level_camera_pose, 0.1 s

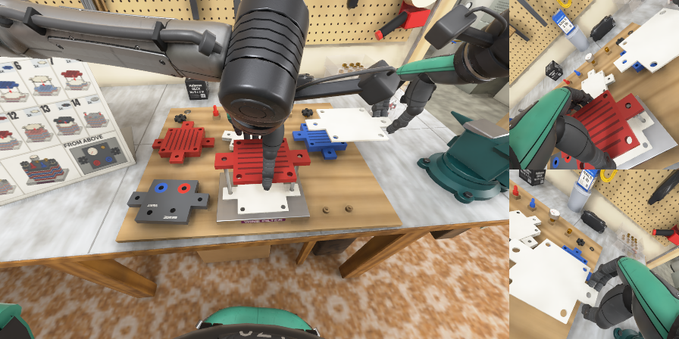R 259 223 326, -6 100 2, -7 -3 100, 27, tips 15 24 124, 23 67 125, 7 66 125, -10 43 56, -22 41 51. L 15 246 247, 0 100 0, 6 0 -100, 96, tips 15 12 123, 21 -105 124, 4 -105 126, -13 -104 121, -28 -100 105. Base. Head 3 44. Camera 387, 0 75 66, 100 0 0
R565556331494600502493497600027t500500500i500500500m500500500r500500500l500500500 L504561312500600500506500400096t500500500i500500500m500500500r500500500l500500500 B500500500 E500500

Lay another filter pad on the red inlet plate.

R565556331494600502493497600012t501514497i499494499m500493498 L504562312500600500506500400087t500491503i500503502m500504501r500503501 E500499
